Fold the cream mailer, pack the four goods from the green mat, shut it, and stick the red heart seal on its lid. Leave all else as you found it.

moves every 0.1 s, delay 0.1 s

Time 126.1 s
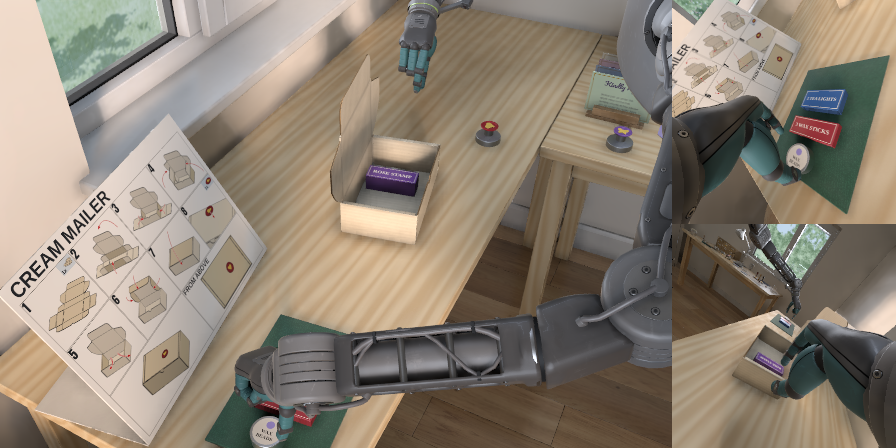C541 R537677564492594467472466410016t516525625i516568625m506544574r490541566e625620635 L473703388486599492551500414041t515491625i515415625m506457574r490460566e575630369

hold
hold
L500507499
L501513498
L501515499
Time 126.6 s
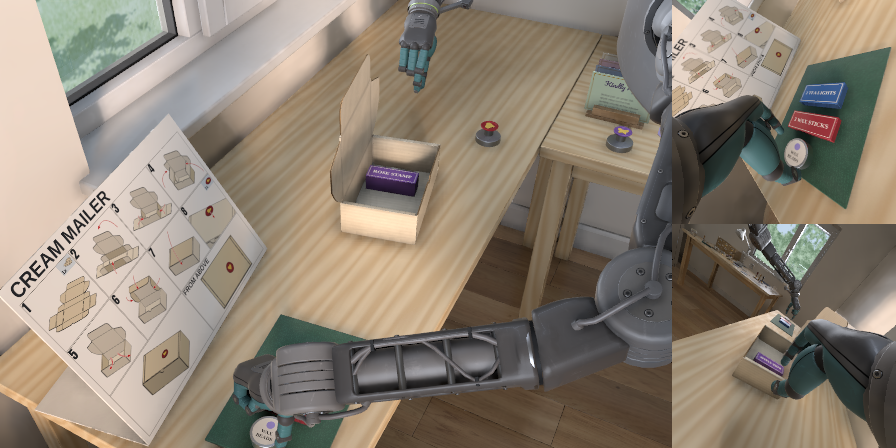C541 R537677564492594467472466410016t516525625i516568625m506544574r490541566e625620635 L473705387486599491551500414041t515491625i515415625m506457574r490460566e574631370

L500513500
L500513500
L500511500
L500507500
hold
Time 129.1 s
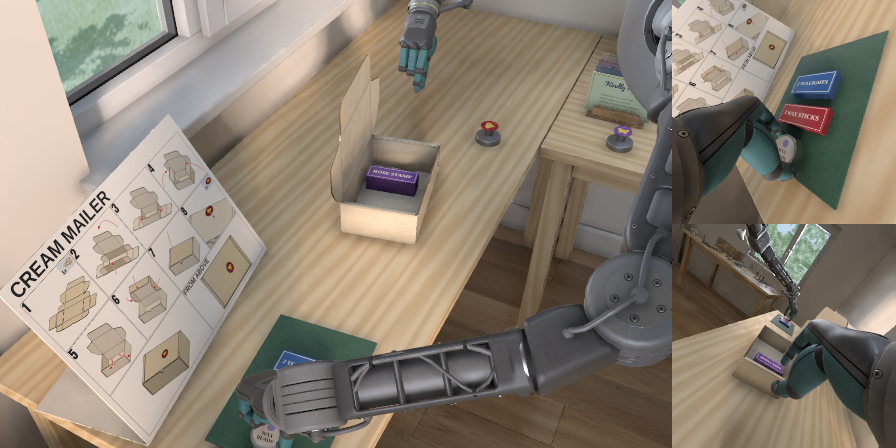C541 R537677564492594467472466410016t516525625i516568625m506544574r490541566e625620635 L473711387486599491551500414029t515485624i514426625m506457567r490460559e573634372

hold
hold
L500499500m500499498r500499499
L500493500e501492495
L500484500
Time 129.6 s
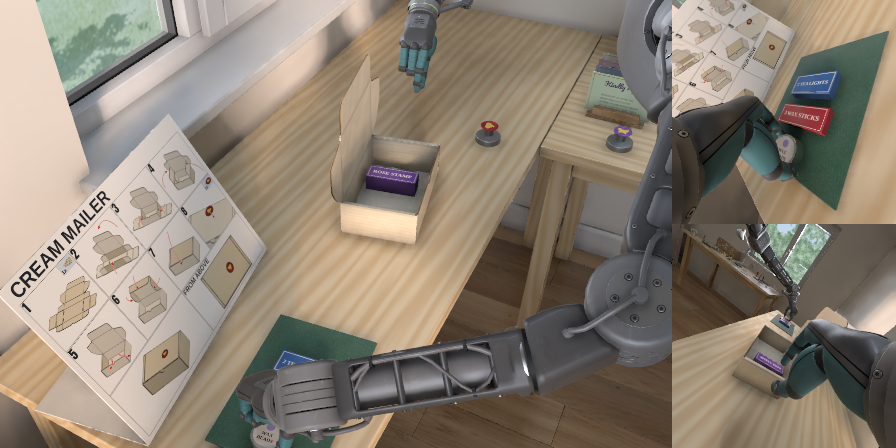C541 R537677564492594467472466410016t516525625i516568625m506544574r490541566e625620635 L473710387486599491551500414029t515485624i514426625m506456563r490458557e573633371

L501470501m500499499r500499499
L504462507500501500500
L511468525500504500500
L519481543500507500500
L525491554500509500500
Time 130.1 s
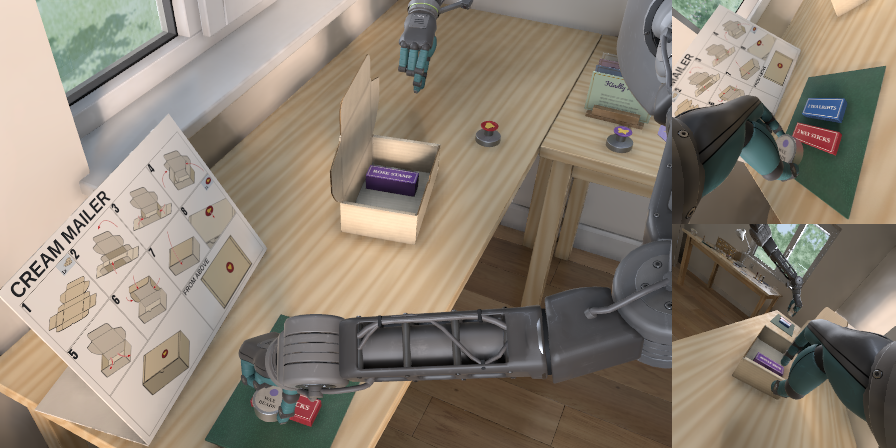C541 R537677564492594467473466410016t516525625i516568625m506544574r490541566e625620635 L476696394485598491548500412030t515485624i514426625m506455563r490457556e577625366

L526495556500509500500
L525496556501509500500
L525496556501509500500
L525495557501509500500
L526495557500509500500
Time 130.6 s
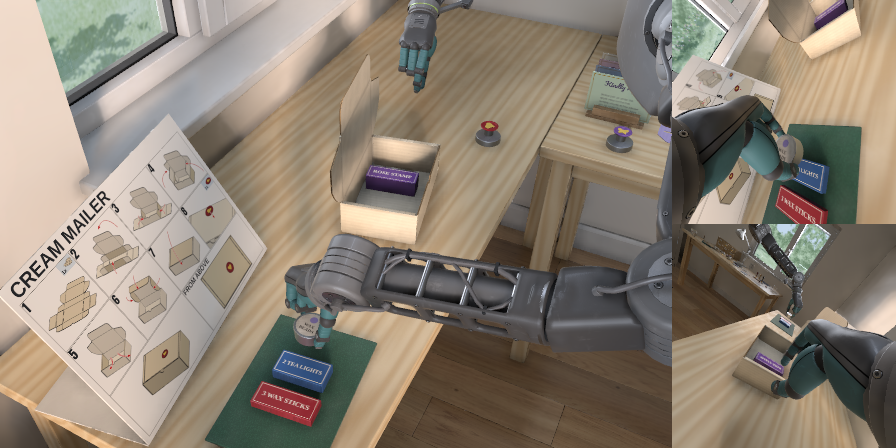C541 R537677564492594467472466410016t516525625i516568625m506544574r490541566e625620635 L490693426483598494532500405030t515485624i514426625m506455563r490457556e579623364

L525495556500509500500e493510507
L525496556500509499500e491513510
L525496556501509499500
L525496557501509500500
L525497557500510500500
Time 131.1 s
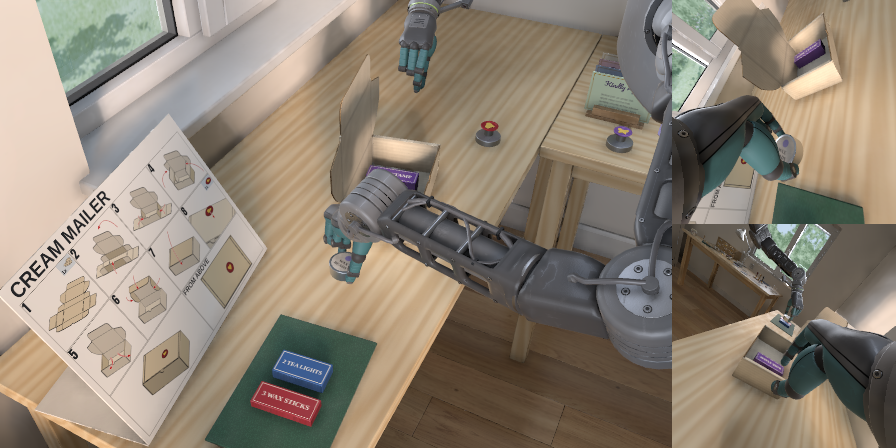C541 R537677564492594467473466410016t516525625i516568625m506544574r490541566e625620635 L501691453483599497518500402030t515485624i514426625m506455563r490457556e575629368

L523497557500510500500
L521498558501510500500
L520499558501510500500
L518500559500511500500
L517501559500511500500
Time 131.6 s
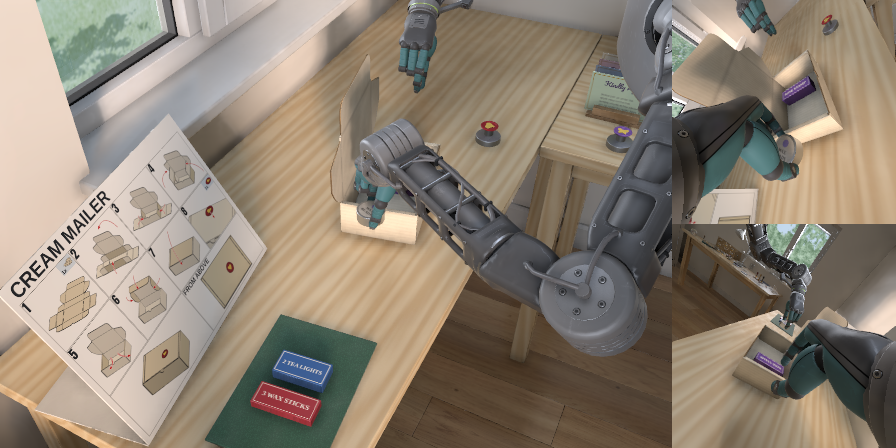C541 R537677564492594467472466410016t516525625i516568625m506544574r490541566e625620635 L513690484482598500500500400030t515485624i514426625m506455563r490457556e567642382

L517501560500511500500
L517502558500511500500
L516502555500510500500
L514503550500510500500
L513504546500509500500
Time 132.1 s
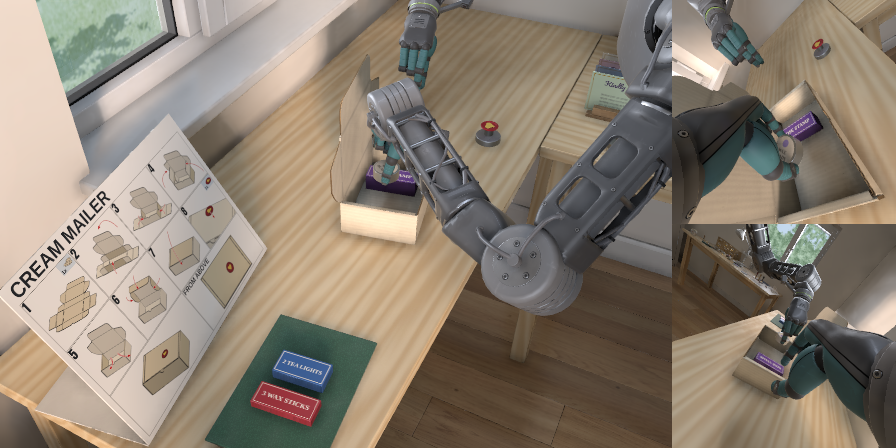C541 R537677564492594467473466410016t516525625i516568625m506544574r490541566e625620635 L521691516483599503478500402029t515485624i514426625m506455563r490457556e556653410

L511504541501508500500
L507502525
L503500509
L501500499500500500500
hold
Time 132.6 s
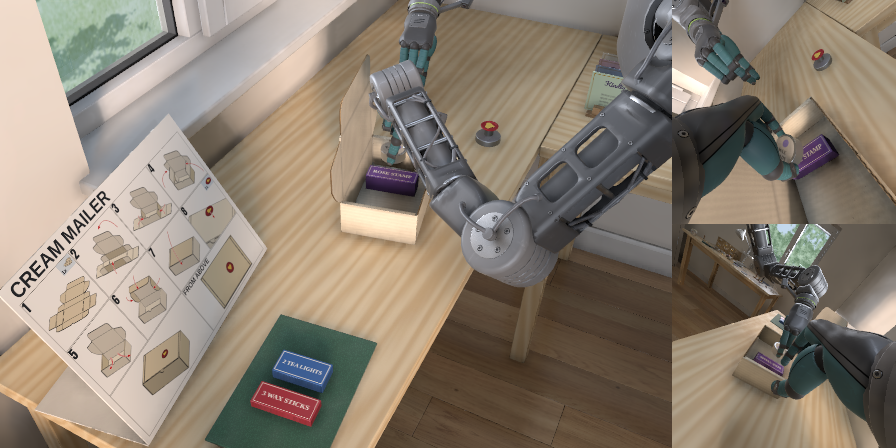C541 R537677564492594467473466410016t516525625i516568625m506544574r490541566e625620635 L524692528483598505472500404029t515485624i514426625m506455563r490457556e553655420

hold
hold
L499512500
L499523501500500501500
L501525501t499488499i502513498
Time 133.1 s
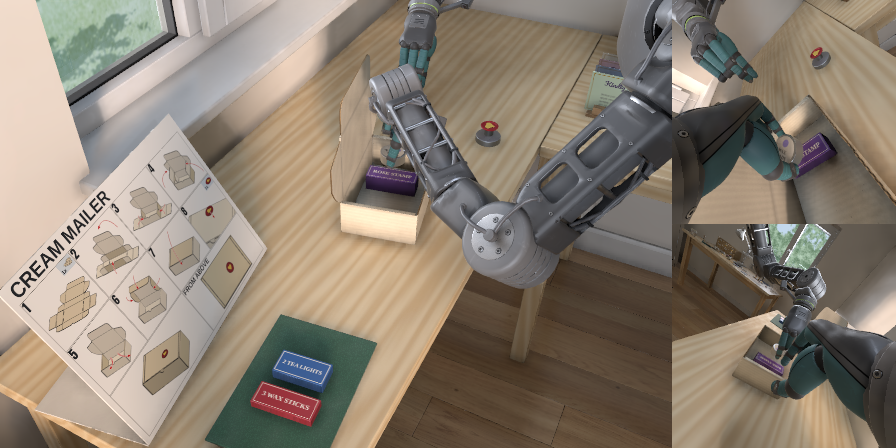C541 R537677564492594467473466410016t516525625i516568625m506544574r490541566e625620635 L524695528483598505471500404029t515485624i514426625m506455562r490457556e554655420

L500519501
L499514500
L500510500
hold
L500503499
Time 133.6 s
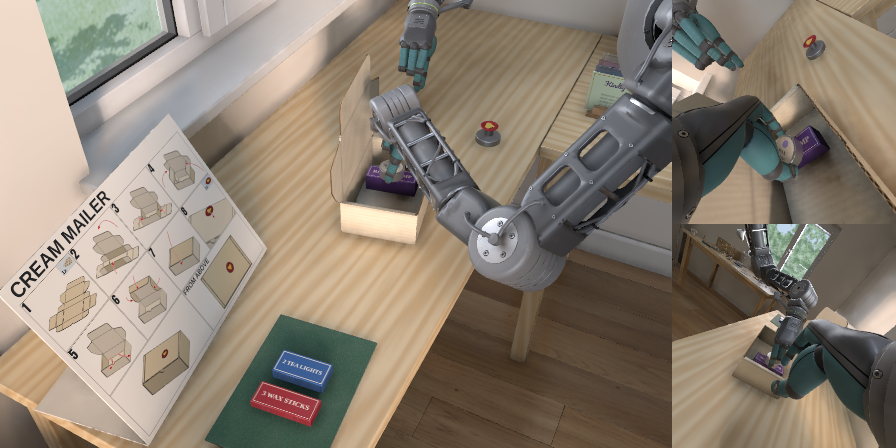C541 R537677564492594467473466410016t516525625i516568625m506544574r490541566e625620635 L524703528482598505471500404030t513485624i515427626m506455562r490457556e556657420

L500502499t502487498
hold
Lt502490499i501509498
Lt500497500i500503500
Lt500501500i500499500
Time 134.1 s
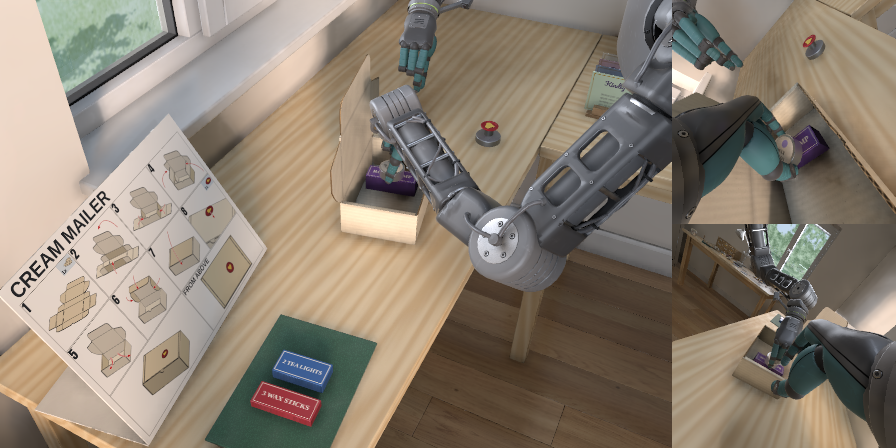C541 R537677564492594467472466410016t516525625i516568625m506544574r490541566e625620635 L524703528482598505471500404030t513485624i515427625m506455562r490457556e556657420

Lt499503500i500497500
Lt499505500i500495500
Lt501509500i500488500m500501505r500502504
Lt501504500i500491500m500502507r500501505
Lt502501500m500501508r500501506
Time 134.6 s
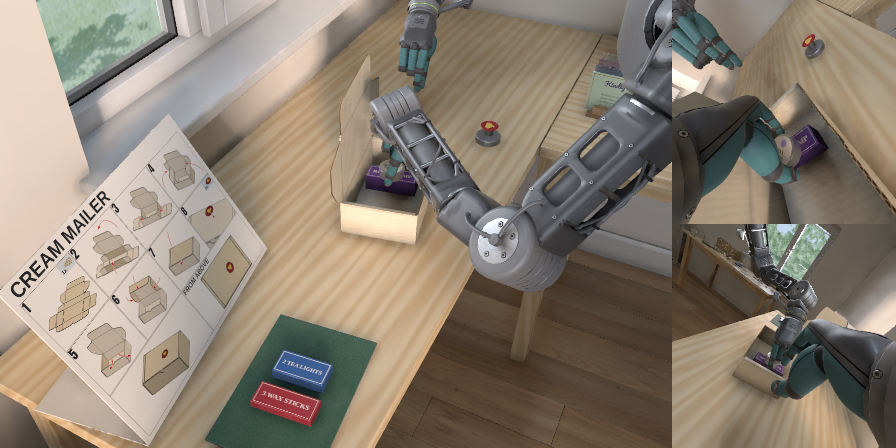C541 R537677564492594467473466410016t516525625i516568625m506544574r490541566e625620635 L524704528483598505471500404042t514493624i515416626m506456567r490459559e556657420

Lm500500506r500501506
Lm500500505r500501505
L500498500i500501500
L500491500
L500482499
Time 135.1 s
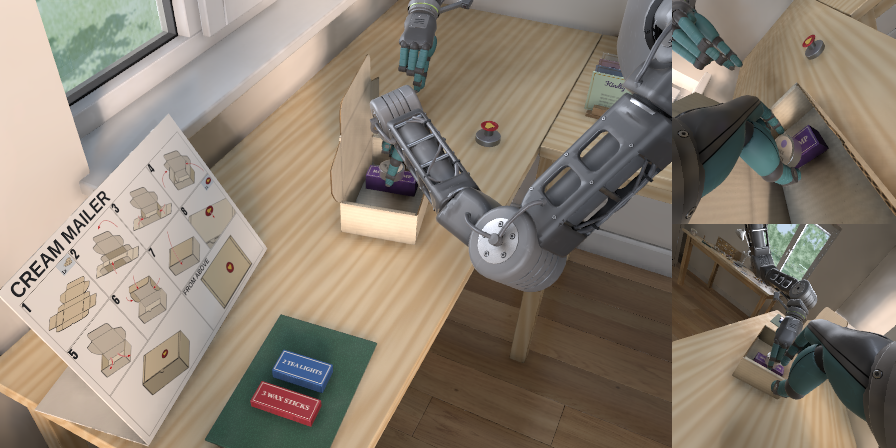C541 R537677564492594467472466410016t516525625i516568625m506544574r490541566e625620635 L524702528483598505471500404041t515492624i515415626m506457574r490459565e556657420

L498472492
L496467485
L496477488
hold
hold
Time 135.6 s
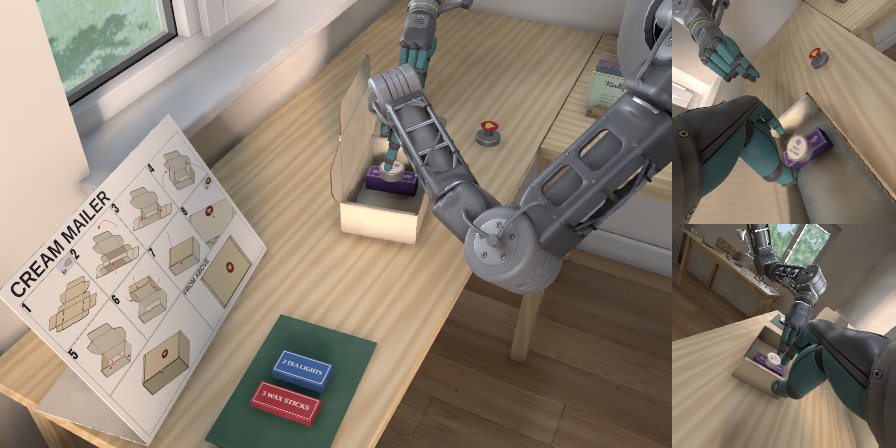C541 R537677564492594467473466410016t516525625i516568625m506544574r490541566e625620635 L523691523482598505471500404041t515492624i515415626m506457574r490459565e554654416

L500500501
L498500495t500496500i500504500
L492499474500501500500
L487499451t500496500
L483499437500501500500t500497500i500504500
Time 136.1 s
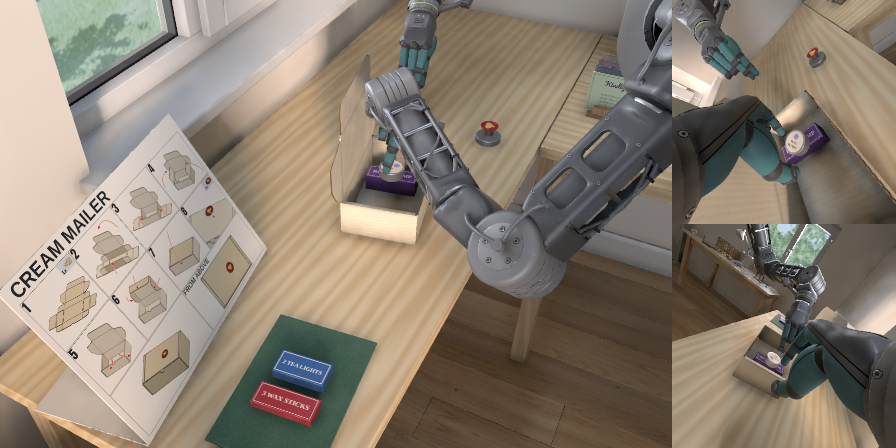C541 R537677564492594467472466410016t516525625i516568625m506544574r490541566e625620635 L521691517482598506471500404036t515489624i515419626m506457574r490459565e554653413

L482498436500501500500i500501500
L482498438500502500500t500497500i500504500
L482499438t501500500i500499500
L482500437499501499500t500501500
L480501437499501499500t500501500
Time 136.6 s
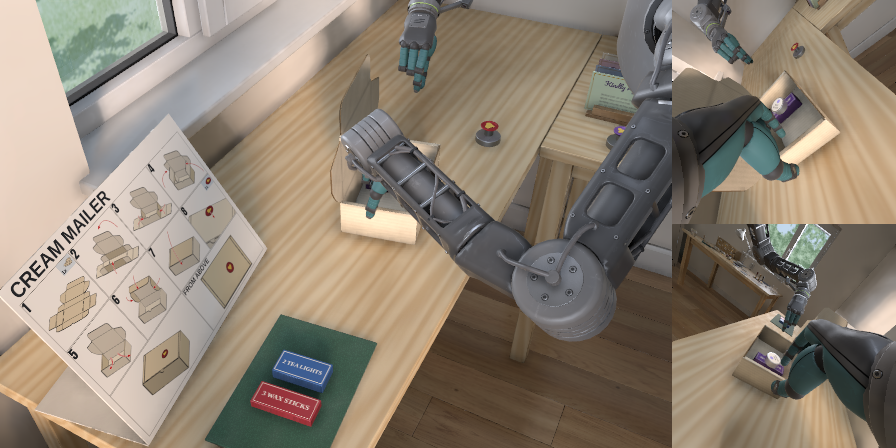C541 R537677564492594467472466410016t516525625i516568625m506544574r490541566e625620635 L512690480483598506469500405033t515486624i515421626m506457574r490459565e563642385

L478503439499502500500
L476505440
L474506441500501500500
L473507441500501500500
L473509442499502500500
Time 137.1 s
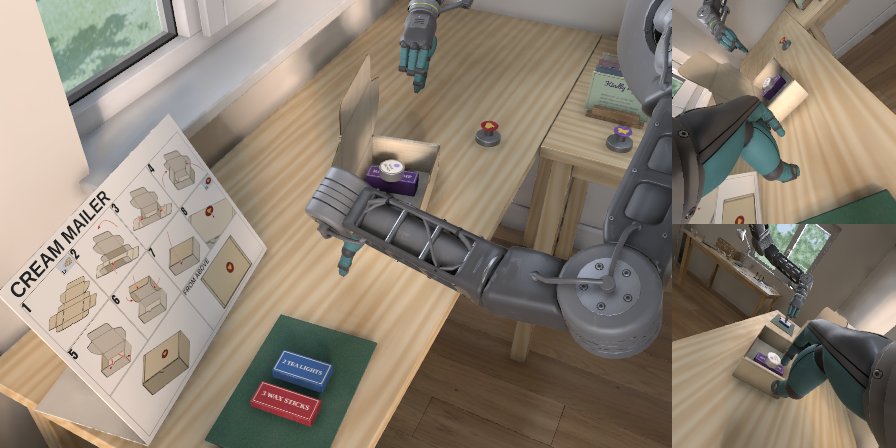C541 R537677564492594467472466410016t516525625i516568625m506544574r490541566e625620635 L501692452483598507466500406033t515487624i515420626m506457574r490459565e568634375

L472509442499502500500
L472508442
L473509443500501500500
L478517453499502500500
L484524466
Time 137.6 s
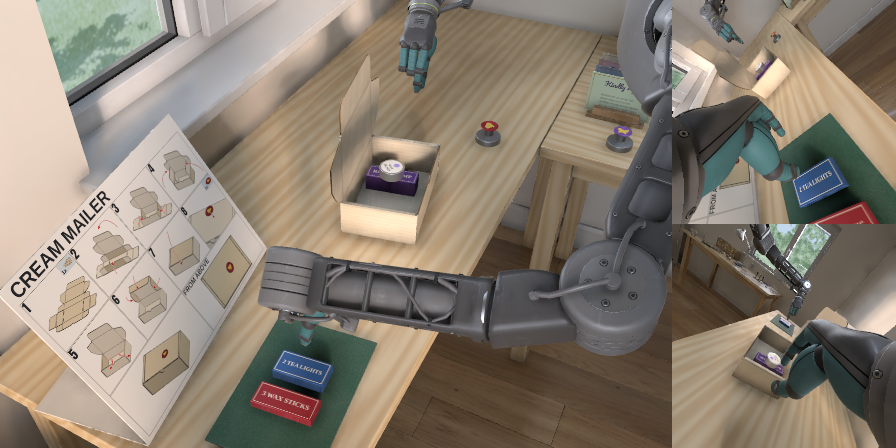C541 R537677564492594467472466410016t516525625i516568625m506544574r490541566e625620635 L487697421483598507464501407033t515487624i515420626m506457574r490459565e567632375

L492519483
L497508494
hold
hold
L499506499500500500500
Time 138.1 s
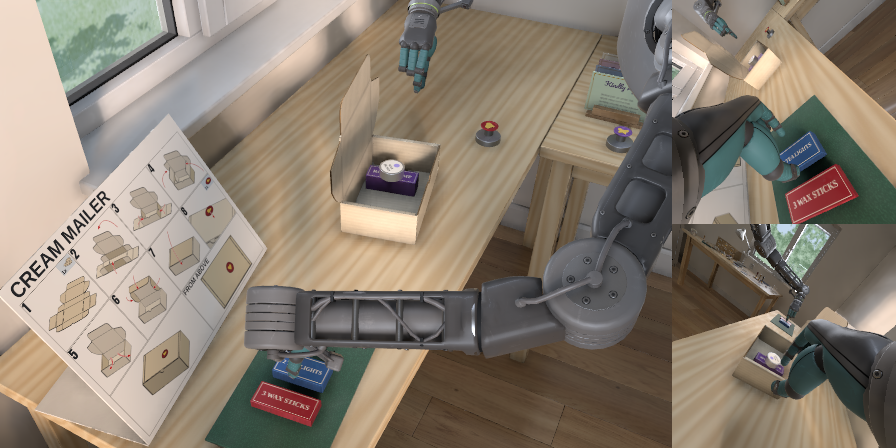C541 R537677564492594467473466410016t516525625i516568625m506544574r490541566e625620635 L484703415483598506463500407033t515487624i515420626m506457574r490459565e564634378

L499511498
L499513498
L499512499
L499511500
L500510501
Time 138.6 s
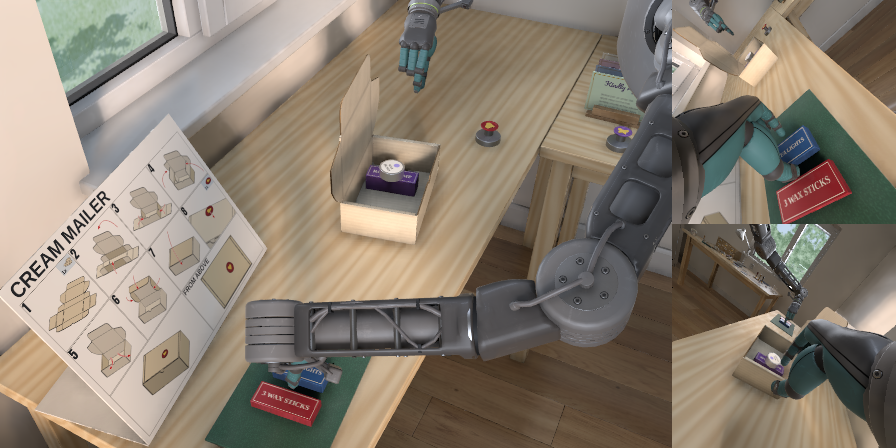C541 R537677564492594467472466410016t516525625i516568625m506544574r490541566e625620635 L483709414483598507463500407033t515487624i515420626m506457574r490459565e563637381

L500506500
hold
hold
L500500500
hold
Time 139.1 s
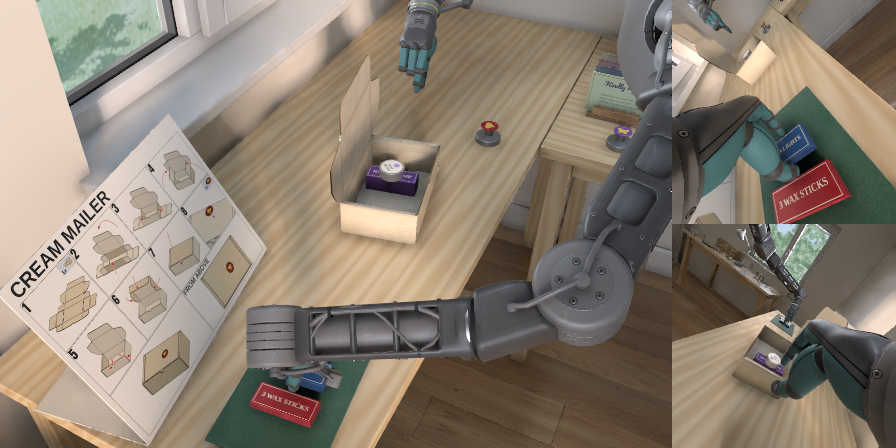C541 R537677564492594467473466410016t516525625i516568625m506544574r490541566e625620635 L483711414483598507463500407033t515486624i515420626m506457574r490459565e563637381

Lt500495500i500505500
hold
Lt500495500i500505500
Lt500496500i500506500
Lt500496500i500506500
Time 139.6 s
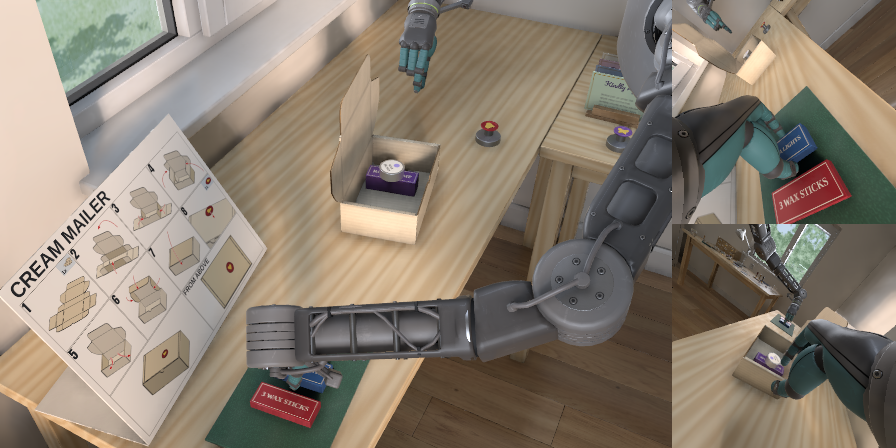C541 R537677564492594467472466410016t516525625i516568625m506544574r490541566e625620635 L483711414483598507463500407026t515482624i515425626m506457574r490459565e563637381

Lt500501500i500501500
Lt500496499i500505499
Lt501491498i501509498m500500497r500500498
Lt501488498i501512498r500500497
Lm500500497
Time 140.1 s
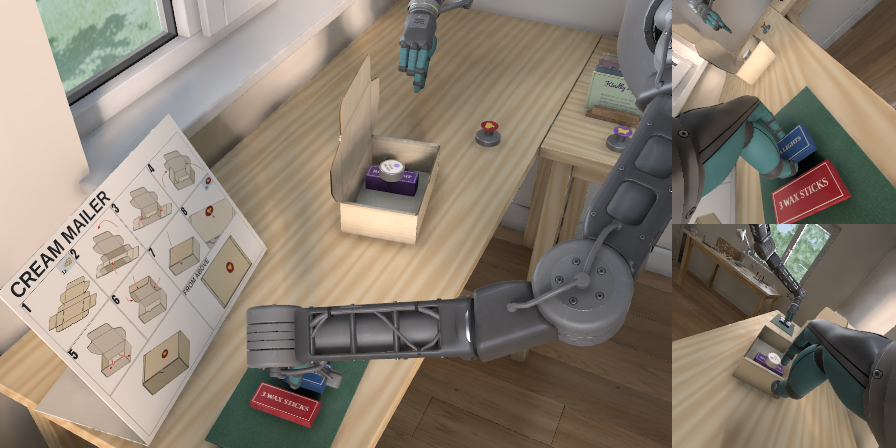C541 R537677564492594467472466410016t516525625i516568625m506544574r490541566e625620635 L483711414483598507463500407023t515480624i515428625m506457572r490459564e563637381

L500500500t500488498i501512498m500500497r500500497
Lm500500497r500500497
Lm500500497
Lt501488498m500500497r500500497
L500499500
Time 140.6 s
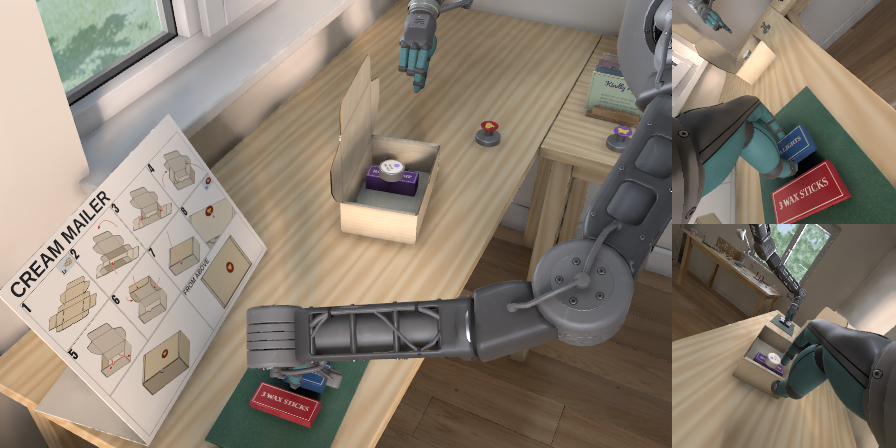C541 R537677564492594467472466410016t516525625i516568625m506544574r490541566e625620635 L483711414483598507463500407023t515480624i514428626m507457567r490459560e563637381

L500493500m500500497r500499497e499494495
L500484500
L501469502
L504461508m500499498r500499499
L512467525
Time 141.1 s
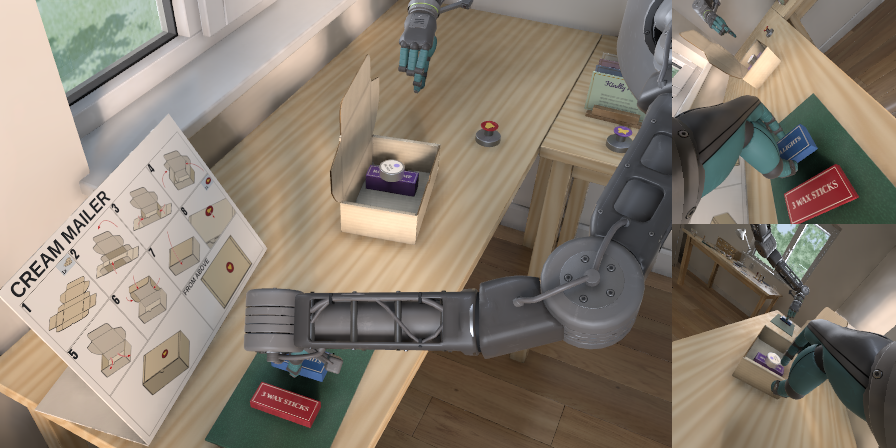C541 R537677564492594467473466410016t516525625i516568625m506544574r490541566e625620635 L484702415483598506463500407023t515480624i514428626m507457564r490458557e564634378

L520480543500499500500
L525490555
L526493557501498500500
L526493556
L526493556e499504503
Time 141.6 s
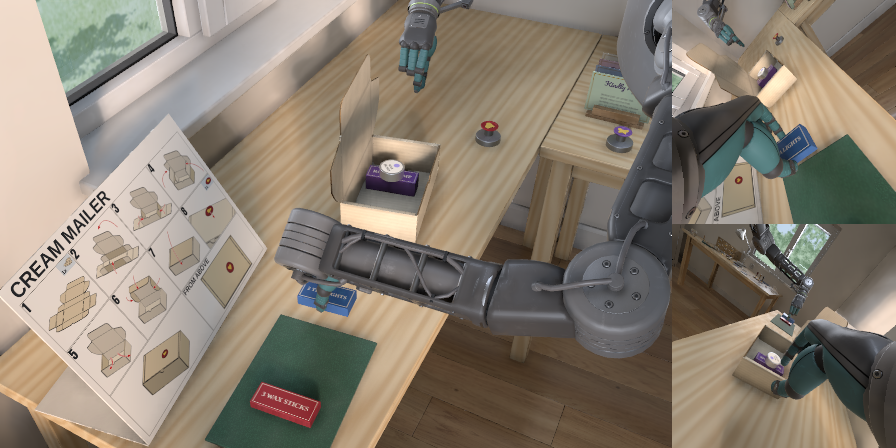C541 R537677564492594467472466410016t516525625i516568625m506544574r490541566e625620635 L496692442483598506465499406023t515480624i514428626m507456563r490458556e568633374

L526494557501499499500
L526494557501498500500
L524495557500498500500
L522497558500498500500
L520499559
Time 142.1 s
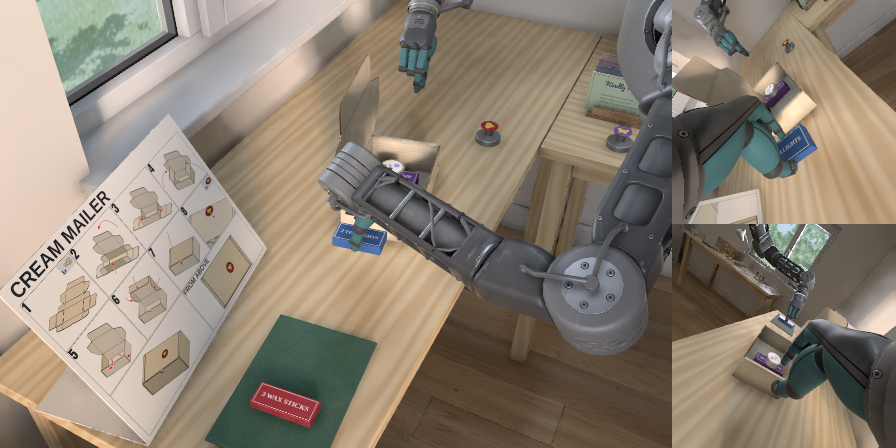C541 R537677564492594467472466410016t516525625i516568625m506544574r490541566e625620635 L507690469483598505467499405023t515480624i514428626m507456563r490458556e566637378

L518500560501498500500
L517501559501498500500
L516502557501498500500
L514504552
L512505544500499500500
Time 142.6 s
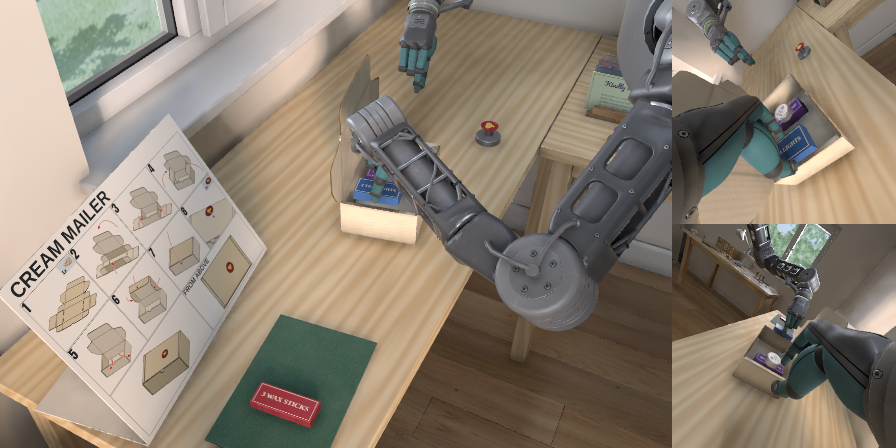C541 R537677564492594467473466410016t516525625i516568625m506544574r490541566e625620635 L517691502483598505471500404023t515480624i514428626m507456563r490458556e557649399

L507504526500499500500
hold
hold
hold
L500516502
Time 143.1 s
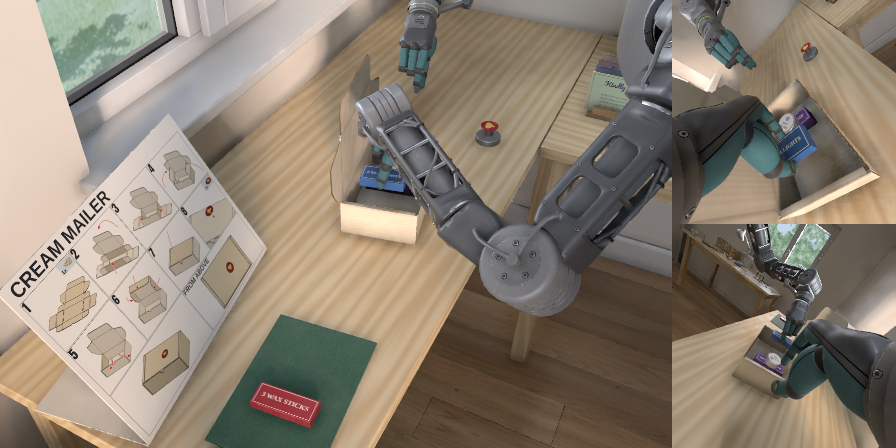C541 R537677564492594467473466410016t516525625i516568625m506544574r490541566e625620635 L518692508483598505471500404023t515480624i514428626m507456563r490458556e556651404

R500500501 L500533503501500499500
L501539502
L500534500
L500527500
L500521500
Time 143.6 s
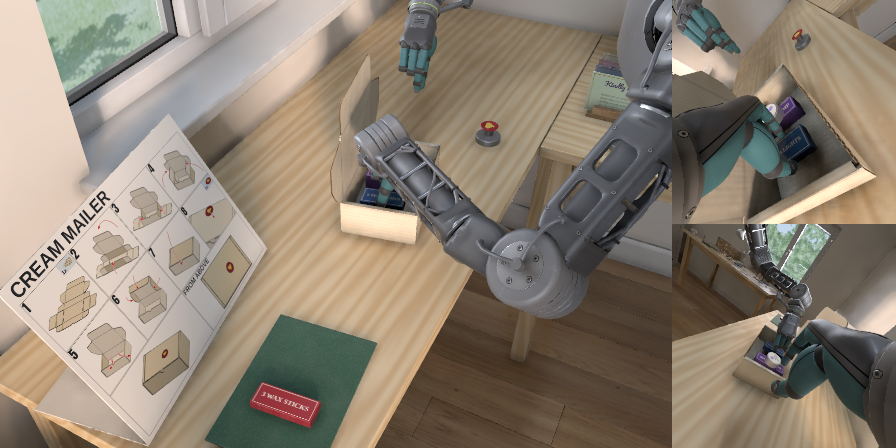C541 R537677564492594467472466410016t516525625i516568625m506544574r490541566e625620635 L519707509484599506471501404023t515480624i514428626m507456563r490458556e559655406

L500516500t499488498i502512497m500499500r499499500
L500511500
L500507499
hold
hold
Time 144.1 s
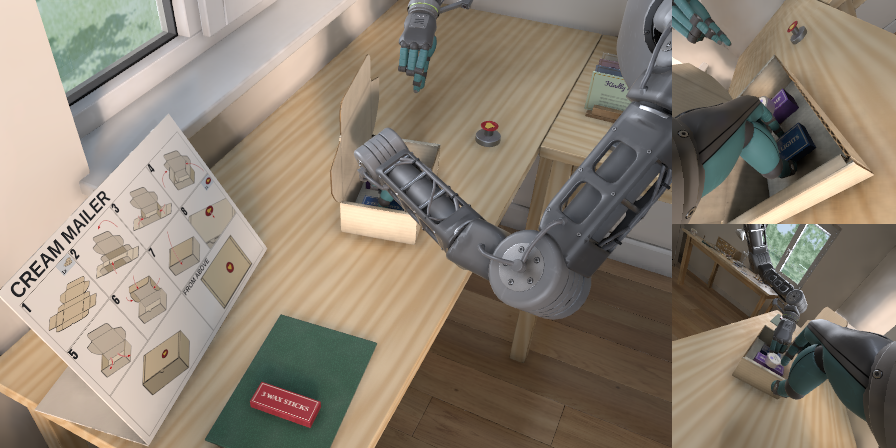C541 R537677564492594467473466410016t516525625i516568625m506544574r490541566e625620635 L518712510484598506472501404023t514480624i515429625m507455563r489457556e561656407

L500500500500500500500
hold
hold
Lt501488498
L500500500
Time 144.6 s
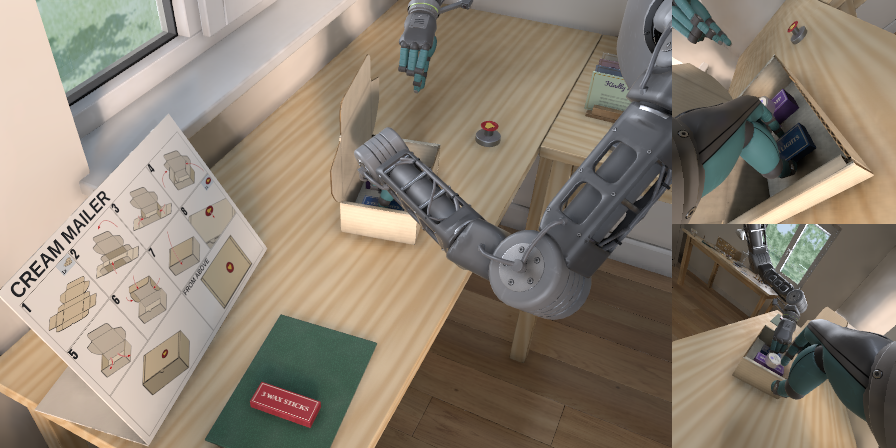C541 R537677564492594467472466410016t516525625i516568625m506544574r490541566e625620635 L518712510484598506472501404024t514480624i515429625m507455563r489457556e560656407

hold
hold
hold
Lt501492499i501507499
Lt500498500i500502500
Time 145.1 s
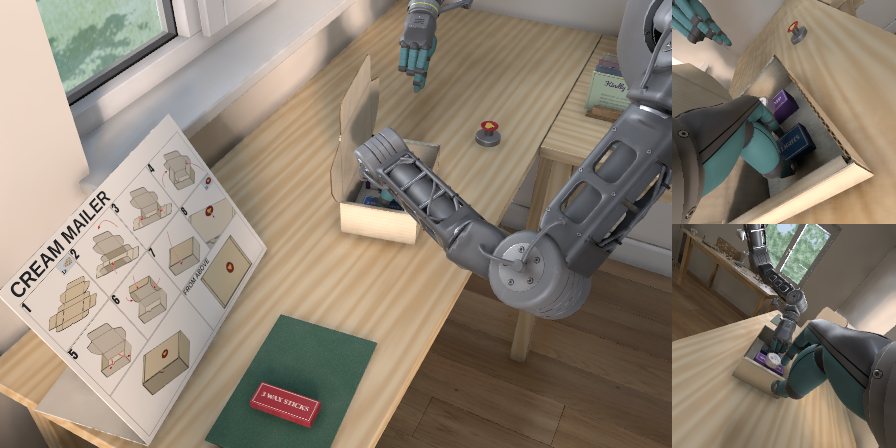C541 R537677564492594467473466410016t516525625i516568625m506544574r490541566e625620635 L518712510484598506472501404024t514480624i515429625m507455563r489457556e560656407

Lt500501500i500499500
Lt500503500i500497500
Lt500505500i500494500m500500501
Lt500506500i500492500m500501505r500502504
Lt501504500i500494500m500500506r500501505
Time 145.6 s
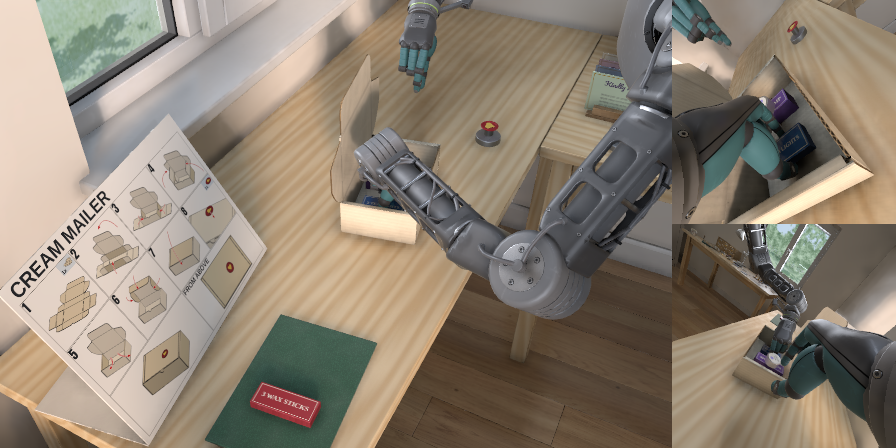C541 R537677564492594467472466410016t516525625i516568625m506544574r490541566e625620635 L518712510484598506472501404030t514485624i515424625m507455564r489457556e560656407

Lt501501500m500500506r501501505
Lm500500505r501501505
L500502500m500501504r500501504
L500502499m500501504r500501504
L501495499
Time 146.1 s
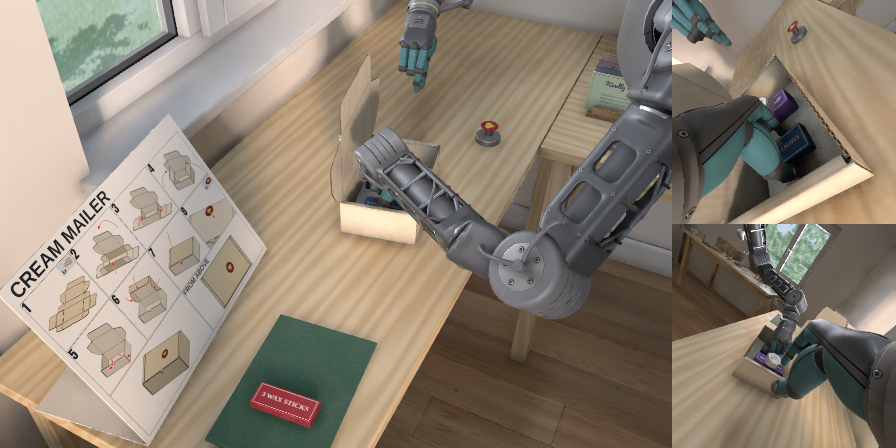C541 R537677564492594467472466410016t516525625i516568625m506544574r490541566e625620635 L518712510484598506472501404034t515487624i515419625m507456572r490459564e560656407

L501485499
L500471500
L498461498
L497458490500501502500
L495464478501501505500
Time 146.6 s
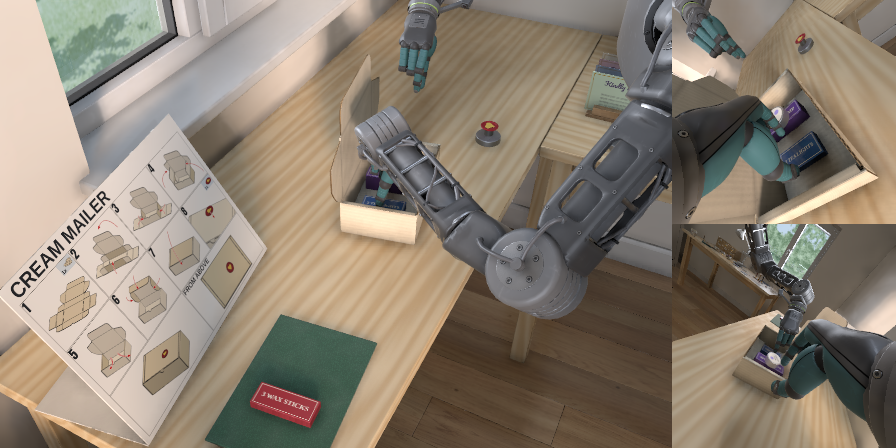C541 R537677564492594467473466410016t516525625i516568625m506544574r490541566e625620635 L518697508482598506471501404034t515487624i515419625m506456574r490459566e558652403

L492479460503501509500
L489492445504501512500
L487499438505502514500
L485500438505502514500
L482501440504502512500
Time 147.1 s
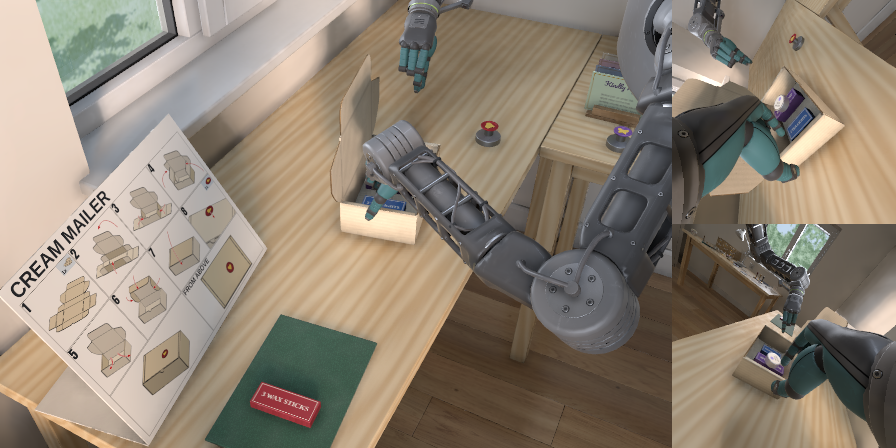C541 R537677564492594467473466410016t516525625i516568625m506544574r490541566e625620635 L513691484465593513469501405034t515487624i515419625m506456574r490459566e566644384

L480502441503501509500
L478504442501501506500
L477506442501501503500
L475507443500502502500
L474507444
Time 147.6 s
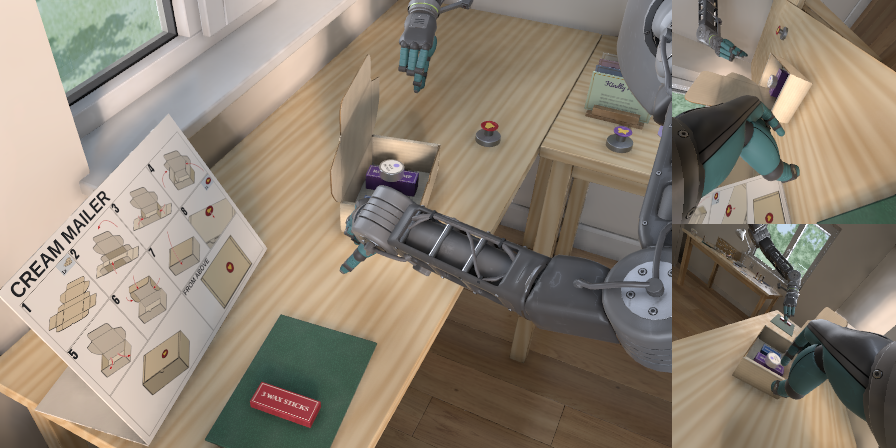C541 R537677564492594467472466410016t516525625i516568625m506544574r490541566e625620635 L500693451454587518466501406034t515487624i515419625m506456574r490459566e578627366

L474507444500501500500
L474507444500501500500
L474507443
L474507444499501500500
L475508444
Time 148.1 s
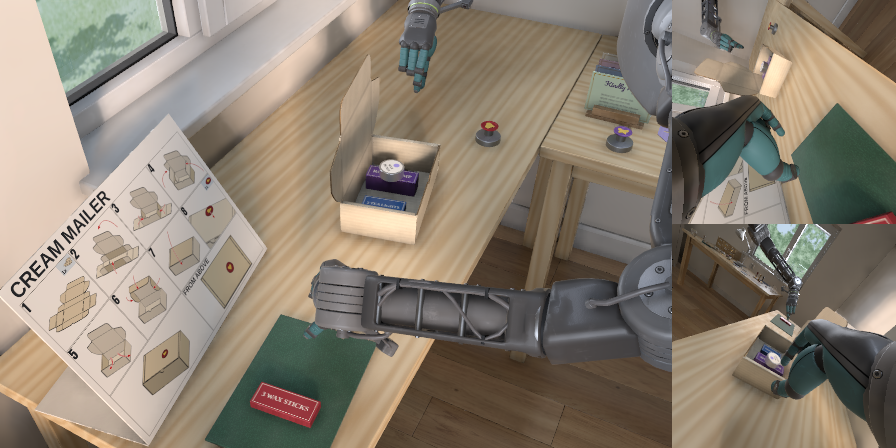C541 R537677564492594467472466410016t516525625i516568625m506544574r490541566e625620635 L488697424454587519465501406034t515487624i515419625m506456574r490459566e579626365

L475510447500501500500e486510511
L480517456e483512514
L485522468499501500500e484513515
L493518484
L498507495
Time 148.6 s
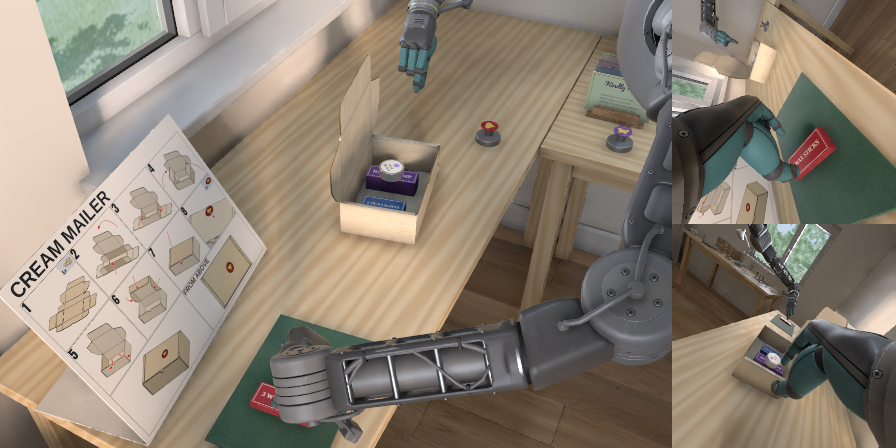C541 R537677564492594467472466410016t516525625i516568625m506544574r490541566e625620635 L478705401454587520462501407034t515487624i515419625m506456574r490459566e571633372

hold
hold
hold
R500500500e502508497
Re505516494
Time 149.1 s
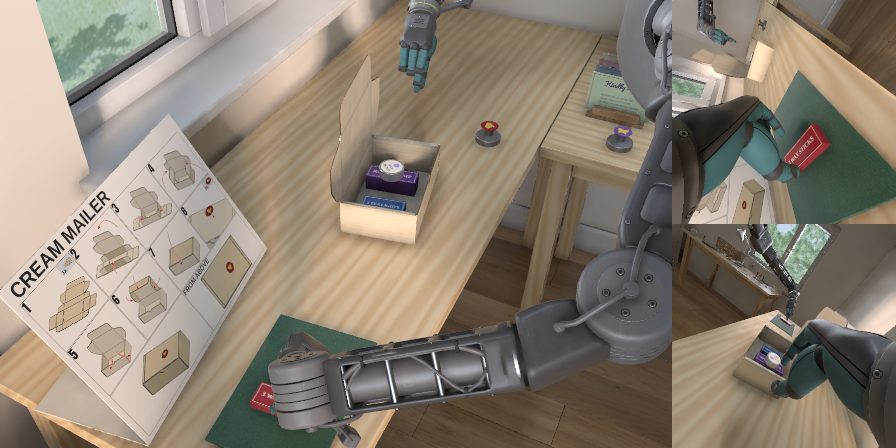C541 R537677564492594467473466410016t516525625i516568625m506544574r490541566e625620635 L478705401454587519463501407034t515487624i515419625m506456574r490459566e571633372

Re506519493
Re507521492
Re506524490
Re506527487
R500500499e506528485
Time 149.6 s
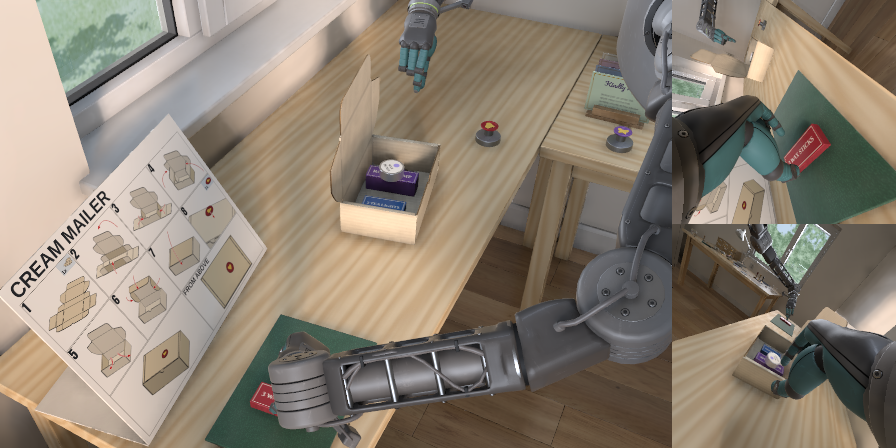C541 R537677564492594467473466410016t515525625i516568625m506544574r490541566e629633630 L478705401454587519463501407034t515487624i515419625m506456574r490459566e571633372

Re505529482
Re504531480
Re503532477
Re502533474
Re500529474
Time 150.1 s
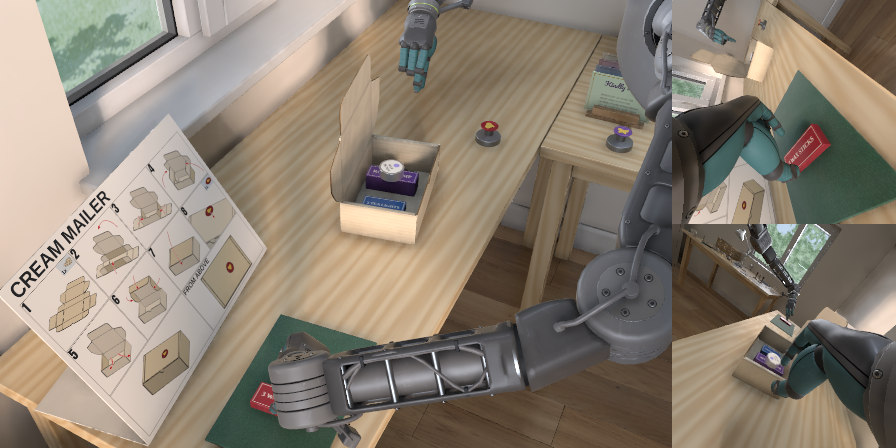C541 R537677564492594467472466410016t515525625i516568625m506544574r490541566e631649619 L478705401454587519463501407034t515487624i515419625m506456574r490459566e571633372

hold
hold
hold
hold
hold
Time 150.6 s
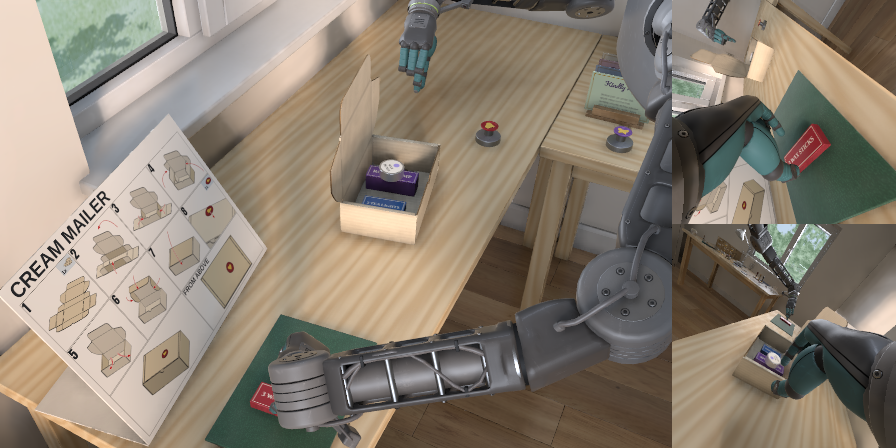C541 R537677564492594467472466410016t515525625i516568625m506544574r490541566e631653615 L478705401454587519463501407034t515487624i515419625m506456574r490459566e571633372

L498506498t500498500i500502500
L496513498t501494500i501506500m500500499r500500499
L497515499t500498500i500502500m499500500r500501500
L499514500t500494500i500506500m500500499r500500499
R500500500 L500512499t500501500i500499500m500500501r500500501
